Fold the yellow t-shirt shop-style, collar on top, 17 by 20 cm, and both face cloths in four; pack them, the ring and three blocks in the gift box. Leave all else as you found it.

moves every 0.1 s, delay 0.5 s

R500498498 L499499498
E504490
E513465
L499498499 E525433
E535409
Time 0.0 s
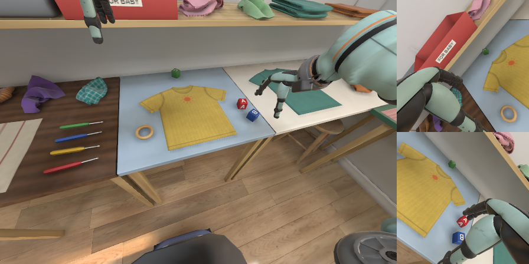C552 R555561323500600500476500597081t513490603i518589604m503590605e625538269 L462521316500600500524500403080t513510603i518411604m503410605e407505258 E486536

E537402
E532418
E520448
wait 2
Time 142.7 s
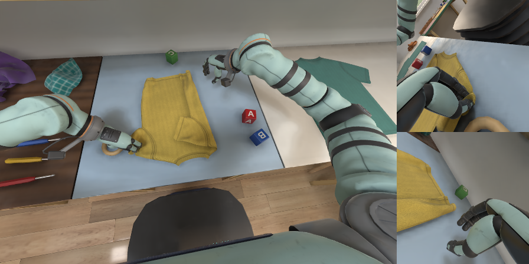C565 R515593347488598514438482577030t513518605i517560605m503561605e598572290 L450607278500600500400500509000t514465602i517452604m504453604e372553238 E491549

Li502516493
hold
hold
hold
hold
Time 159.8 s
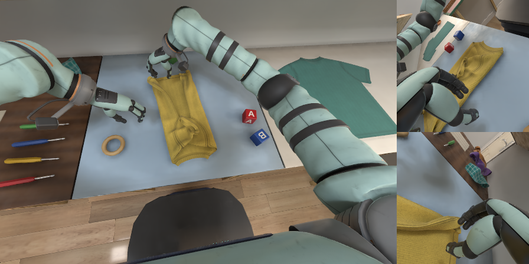C565 R470594347498599510400497509036t513515605i517563605m503564605e554565304 L455587295500600500402500481030t513482604i517439605m504439605e375545247 E491549

R488500500501492500500t501510498i500494499m500496499
R488501501502491499500t500499500i501500500m500499500
R488502500502491499500i500501500
R488503499501491499500
R489504499501491499500
R490505499502492499500
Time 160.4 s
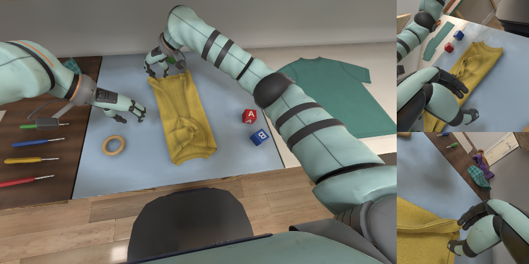C565 R466595348498599511400498501028t513520604i517560605m503562605e547563303 L455587295500600500402500481030t513482604i517439605m504439605e375545247 E491549

R491505498502492499500t500499500
R492508498501493499500
R495509498501495499500
R499509498
R501508498500499500500
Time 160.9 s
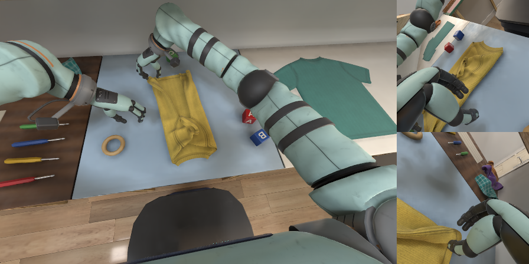C565 R459597348498599512401500485029t513519604i517560605m503561605e538561302 L455587295500600500402500481030t513482604i517439605m504439605e375545247 E491549

R502506498
R502503498
hold
hold
hold
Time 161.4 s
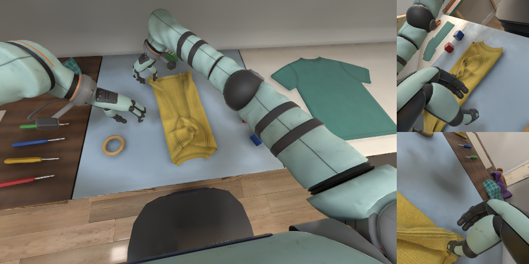C565 R455603348499599514403502475030t513518604i517560605m503561605e529559299 L455587295500600500402500481030t513482604i517439605m504439605e376545247 E491549

hold
hold
R503498497
hold
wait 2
Rt500504500i500496500m500496500
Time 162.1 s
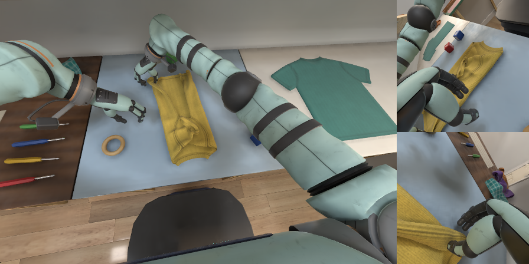C565 R455605348499599514403502474030t513518604i517560605m503561605e528559298 L455587295500600500402500481030t513482604i517439605m504439605e375545247 E491549

hold
Rt500504500i500496500m500495500
Rt500504500i500496500m500495500
Ri500496500
Rt500503500i500496500m500495500
Rt500503500i500496500m500495500
Rt500504500i500496500m500495500
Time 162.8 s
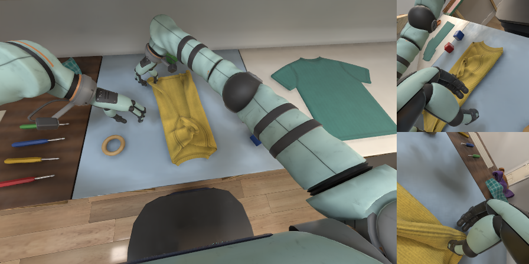C565 R455605348499599514403502474023t513521604i517557605m503557605e529560299 L455587295500600500402500481030t513482604i517439605m504439605e375545247 E491549

Rt500504500i500496500m500495500
Rt500504500i500495500m500495500
Rt500504500i500495500m500495500
Rt500504500i500495500m500495500
Rt500505500i500495500m500495500
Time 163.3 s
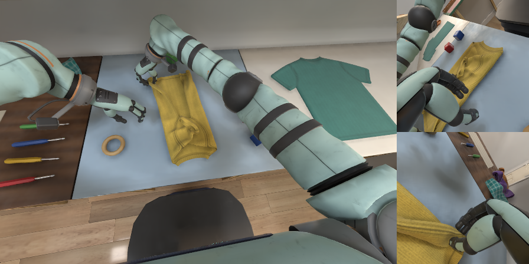C565 R455605348499599514403502474013t513525604i517552605m503551605e529560299 L455587295500600500402500481030t513482604i517439605m504439605e375545247 E491549

Rt500505500i500494500m500494500
Rt500506500i500494499m500494500
Rt500508499i500493498
Rt500509498m501496498
Rt501515496i499492497m501494497
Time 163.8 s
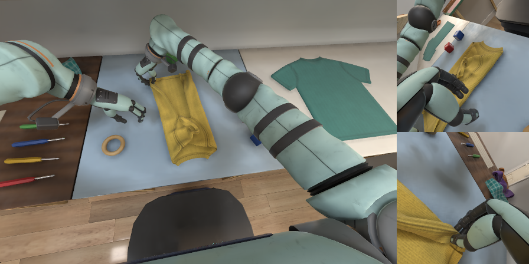C565 R455605348499599514403502474003t513530605i517546606m503544606e529560299 L455587295500600500402500481030t513482604i517439605m504439605e375545247 E491549

Rt501519494i499490496m501493496
hold
hold
Ri498490496
hold
hold
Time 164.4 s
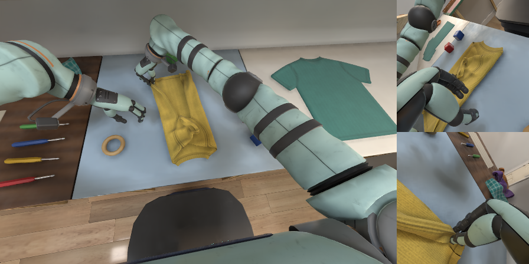C565 R455605348499599514403502474000t513529606i519542605m503541607e529560299 L455587295500600500402500481030t513482604i517439605m504439605e375545247 E491549

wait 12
R503496498500500501500
R504494499500500503500
R506492500500500504500
R507490501500500504500
R508491501500499505500
R509492502499499506500
R509495502499499506500
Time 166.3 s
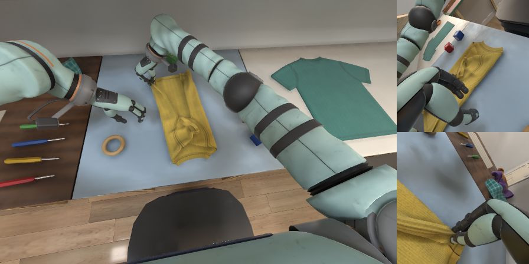C565 R456604348497599513403500474000t513529606i520541605m503541607e531561299 L455587295500600500402500481030t513482604i517439605m504439605e376545247 E491549

R510498502499500506500
R511498503499500506500
R512499504499500506500
R512500504499500507500
R511500503499500507500
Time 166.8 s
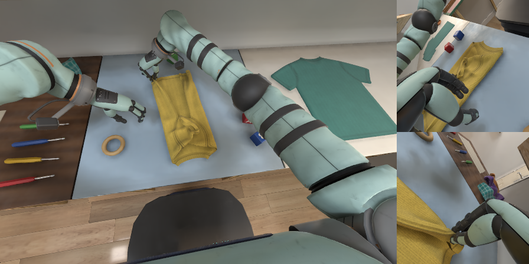C565 R459600350487598512404491473000t513529606i520541605m503541607e537563301 L455587295500600500402500481030t513482604i517439605m504439605e375545247 E491549

R510501502499500506500
R510502502499500506500
R510503502499500506500
R509504501499500506500
R506504501500500505500
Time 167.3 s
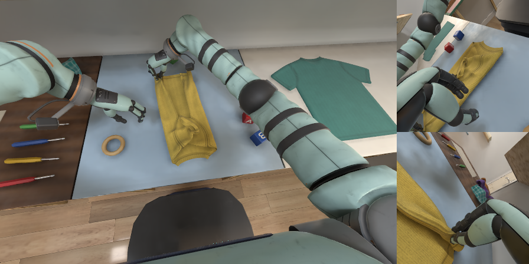C565 R464601352475596511406479474000t512529606i520541605m503541607e543568301 L455587295500600500402500481030t513482604i517439605m504439605e375545247 E491549

R504502500500500503500
R503500499
hold
hold
hold
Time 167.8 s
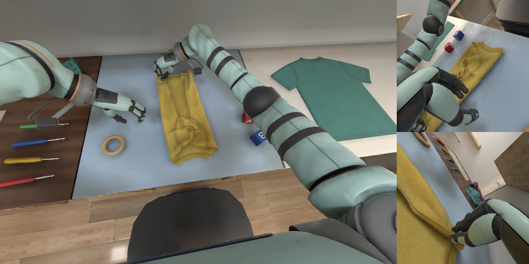C565 R468603354465593509409469474000t512529606i520541605m503541607e546572300 L455587295500600500402500481030t513482604i517439605m504439605e375545247 E491549

hold
R500498498
hold
hold
R501498499
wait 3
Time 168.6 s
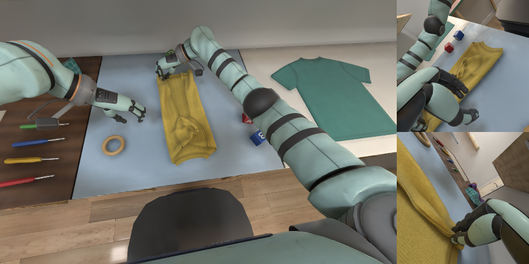C565 R468604354464593509409468474000t512529606i520541605m503541607e546572300 L455587295500600500402500481030t513482604i517439605m504439605e375545247 E491549

R500497498
R499496498500500499500
R498495498501500498500
R497495497501500497500
R496494497500500497500
R495494497500500497500
R495495497501500497500
R494496497501500497500
R494496497500500498500
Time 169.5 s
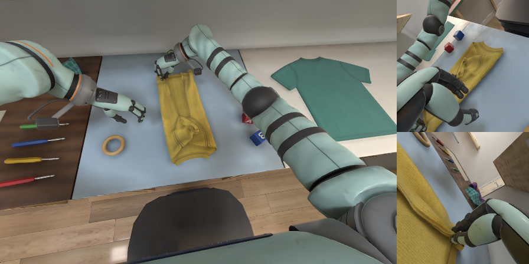C565 R467603354467594509408470474000t512529606i520541605m503541607e545571300 L455587295500600500402500481030t513482604i517439605m504439605e375545247 E491549

R495497497500500498500
R498499497500500501500
R502500498500500504500
R505502500500500505500
R506504500499500505500
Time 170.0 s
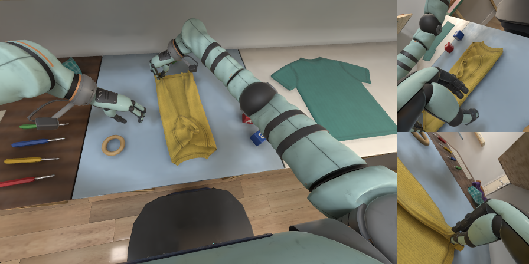C565 R464601354472595510407475474000t512529606i520540605m503541607e542568300 L455587295500600500402500481030t513482604i517439605m504439605e375545247 E491549

R505504499499500505500
R504502499
R503501499500500502500
hold
hold
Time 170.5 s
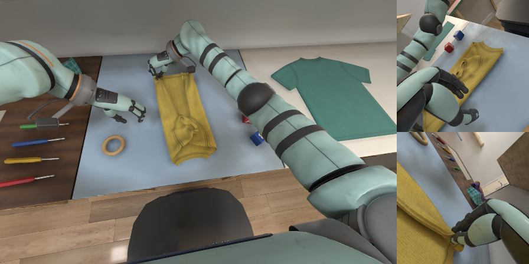C565 R463602353468594509408471473000t512529606i520540605m503541607e542570300 L455587295500600500402500481030t513482604i517439605m504439605e375545247 E491549

hold
Rt501516495i497494497m501496497
Rt501506497i498503500m500505499
Rt501494499i499514501m500512500
Rt501490499m500514500
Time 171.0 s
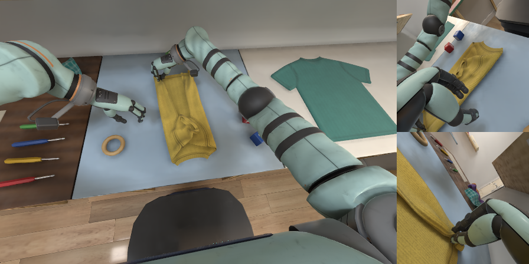C565 R464604354464593508409467474000t512530606i520540605m503540607e542571299 L455587295500600500402500481030t513482604i517439605m504439605e375545247 E491549

Rt501488499i500518499m500512499
Rt500492499i500511499m500509499
Rt500497499i500506499
Ri500501500
hold
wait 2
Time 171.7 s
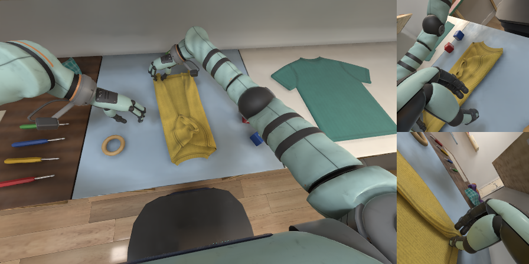C565 R464604354464593508409467474021t513521605i518556606m503555605e542571299 L455587295500600500402500481030t513482604i517439605m504439605e375545247 E491549

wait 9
R502494498
R503489498
R505486498
R506485498500501499500
R509486498500504496500
R513488498499507493500
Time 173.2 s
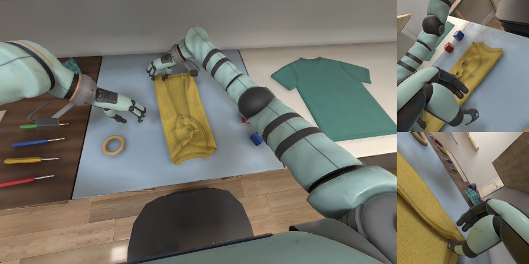C565 R464603354464593508409467474027t513520604i518559605m503559605e543571299 L455587295500600500402500481030t513482604i517439605m504439605e375545247 E491549

R517491497499509492500e521496504
R520492496499509492500
R522494495499509492500
R521495496499509493500
R520496497499509495500
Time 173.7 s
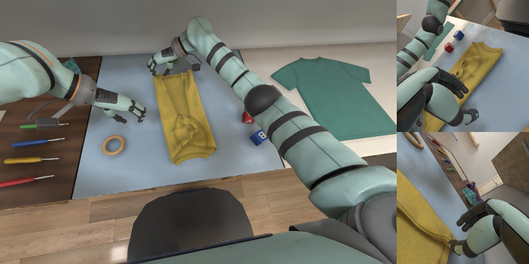C565 R467597353468594510407471478027t513520604i518559605m503559605e547571301 L455587295500600500402500481030t513482604i517439605m504439605e375545247 E491549

R519496497499508497500
R520496498499508498500
R520497498499509498500
R520497498499509499500
R520497498499508499500
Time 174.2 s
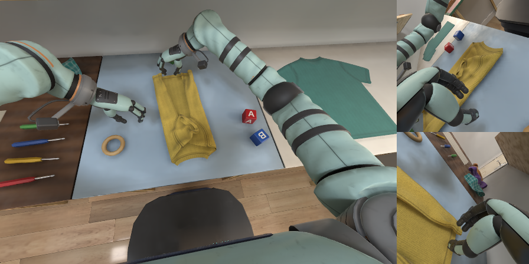C565 R479595352485598513401486497027t513520604i518559605m503559605e562569302 L455587295500600500402500481030t513482604i517439605m504439605e375545247 E491549

R520498498499508498500
R520498499500509498500
R520498499500509498500
R520497499499508498500
R519497499499508499500
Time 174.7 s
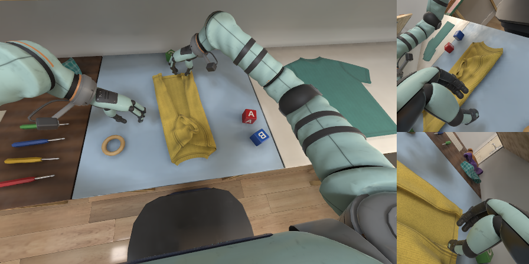C565 R490594352490599514402489514027t513520604i518559605m503559605e573569301 L455587295500600500402500481030t513482604i517439605m504439605e375545247 E491549

R517498499500507499500
R514499499500506499500
R509499499500504499500
R505498499
hold
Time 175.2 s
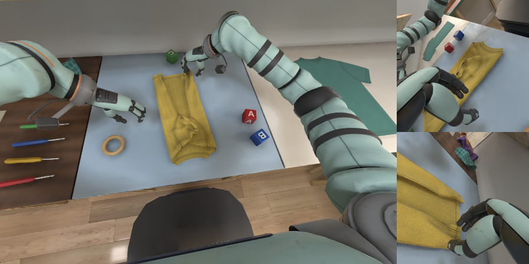C565 R500593352496599514405492530027t513520604i518559605m503559605e582568299 L455587295500600500402500481030t513482604i517439605m504439605e375545247 E491549

hold
hold
hold
hold
R500499499
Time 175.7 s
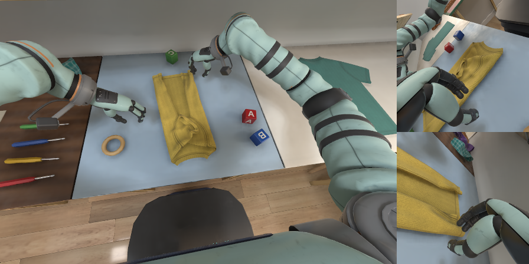C565 R505593352498599514407493536027t513520604i518559605m503559605e586568298 L455587295500600500402500481030t513482604i517439605m504439605e375545247 E491549

hold
R500499499
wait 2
R500498500499502500500 L500499504500498500500t500498500i500503500m500502500
R499498501499503501500 L500499509500495499500t500497500i500502500m500501500
R497498502499504501500 L501499514500491498500t500492499i500505499m500503499
R496499503498506501500 L501500518501488498500t500499500i500501500m500501500
R496499504498507502500 L500501522501486499500t500495499i500504499m500503499
R496499504498507502500 L501501523501485499500t500503501i500499501m500500501
R496499504498507502500 L502501523502485498500
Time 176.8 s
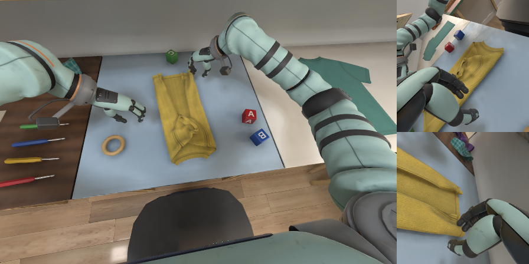C565 R504594352498599513407493537027t513520604i518559605m503559605e585568298 L455587296500600500402500479029t513481604i517440605m504440605e375546248 E491549

R496499503498507502500 L502501523502485498500
R496499503498507502500 L501501524502484498500
R496499504498507502500 L501501523502484498500
R496499503498507502500 L502502522502485498500
R496500503498507502500 L503502522502485498500
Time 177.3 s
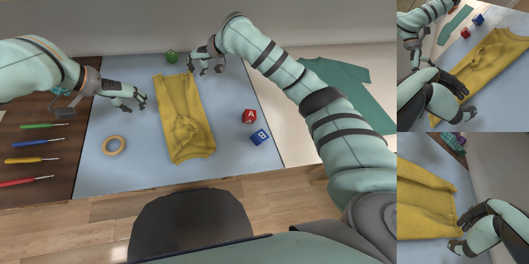C565 R502594354497599510412492548027t513520604i518559605m503559605e582568299 L456588308503600501410503456022t513478604i517443605m504442605e378548251 E491549

R496500503499507501500 L503502522501484499500
R496499503499507500500 L503502522500484500500
R496499503499507500500 L503503522500485501500
R496500503499507499500 L503503522500485501500
R496501503499507498500 L504503522499484501500
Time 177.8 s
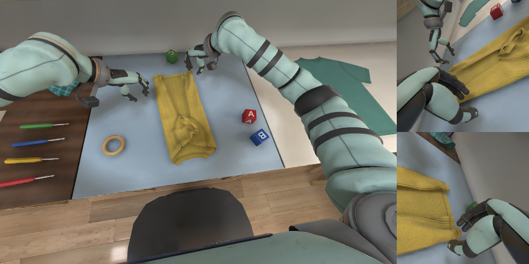C565 R500594356494600506419492558027t513520604i518559605m503559605e580568300 L456590320505600504425507434025t513480605i517442606m504442606e380550255 E491549

R496501503499507499500 L504503521499484501500
R496501502499506499500 L504503521499485501500
R496501502499506499500 L504504521499485501500
R497501502499507499500 L505504521499484501500
R497501502499507498500 L505504520499484501500
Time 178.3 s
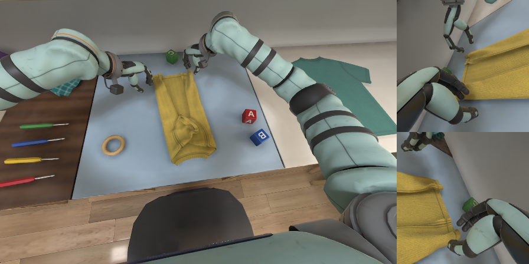C565 R497595359495600504429494570027t513520604i518559605m503559605e576567301 L458593334504600505449506414025t513480605i517442606m504442606e388552265 E491549

R496501502498506498500 L505504518499486501500
R497501502499505499500 L504504517499487501500
R497500501500504500500 L503503513499489501500
R499500500500503499500 L503501508500493501500
R500499499 L502499503
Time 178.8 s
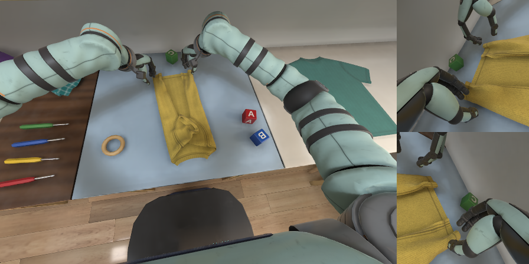C565 R495597361498600502438497579027t513520604i518559605m503559605e571566302 L460596346502600502477502403025t513480605i517442606m504442606e398553274 E491549

R500498499500501500500 L500498500500499500500
L500498499500499500500
hold
hold
R500500500 L500500500
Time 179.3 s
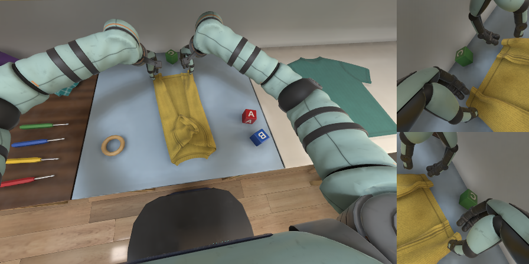C565 R493598362500600500444500583027t513520604i518559605m503559605e568566303 L461598353500600500495500400025t513480605i517442606m504442606e405554278 E491549

R500501502 L499502502
R499503504 L499504504
R499505505 L499505505
R499507503 L499507504
R500508501 L499508501
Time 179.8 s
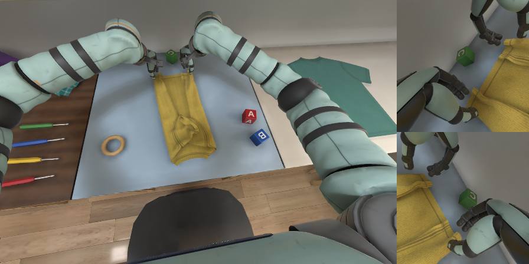C565 R493598362500600500445500584027t513520604i518559605m503559605e568566303 L461598354500600500496500400025t513480605i517442606m504442606e405554278 E491549

R500508499 L500508499
R501507499 L500507499
R501506499 L500506499
R500504499 L500504499
R500501499
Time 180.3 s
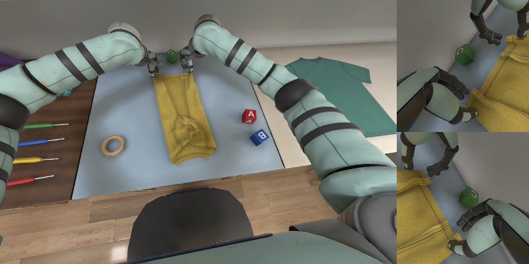C565 R493601364500600500445500584027t513520604i518559605m503559605e566567302 L461601356500600500496500400025t513480605i517442606m504442606e407556279 E491549

hold
hold
hold
L501499499
R500499498
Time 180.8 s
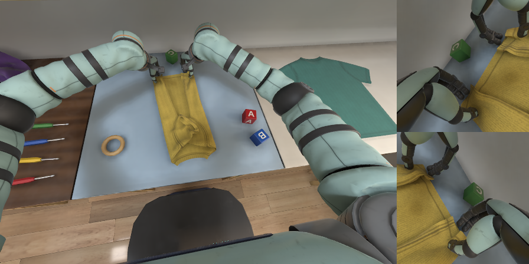C565 R493606365500600500445500584027t513520604i518559605m503559605e566569302 L460606356500600500496500400025t513480605i517442606m504442606e407558279 E491549

R500500498 L500500499
R500500499 L500501499
R501501499t500500501
L500500498
R500500499
R500501499 L500501499
Lt500501500
hold
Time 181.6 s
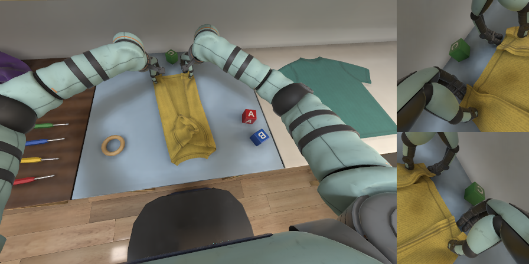C565 R493606365500600500445500584027t513520604i518559605m503559605e566570302 L460606356500600500496500400026t513480605i517442606m504442606e407559279 E491549

R500502500 L500501500
hold
hold
Lt500501500
R501501499 L500501499
L500502499
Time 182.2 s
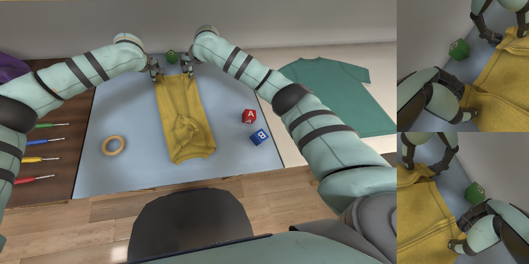C565 R493607365500600500445500584026t512521605i518559605m503559605e565570302 L460607357500600500496500400025t513479604i517442606m504442606e407559279 E491549

Lt500502500
L500501499
R500502500
hold
Rt501499500 Lt500502501
R501502499
Rt500505500i500495500m500495500 Lt500497501i500507500m500506500
hold
Ri500495500 Lt500496500i500507499m500506499
Rt500505500i500495500m500495500 Lt500495500i500508500m500506500
Rt500506500i500495500m500495500 Lt500494500i500507500m500506500
Ri500495500m500495500 Li500506500
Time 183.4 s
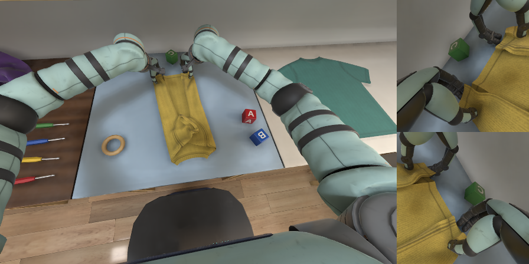C565 R493607365500600500445500583026t513520604i518559605m503559605e565570302 L460607357500600500496500400025t512480604i517442606m504442606e407559279 E491549

R500502500t500507500i500494500m500495500 Lt501493500i500508499m500506500
Rt500507499i500494500m500495500 Lt501493500i500507499m500506500
R500502500t500504499i500494500m500495500 Lt501493499i500506498m500506499
Rt501501499i500493499m500494499 Lt501497499i500505498m500506499
Ri500493499m500494500 Lt501493498m500502499
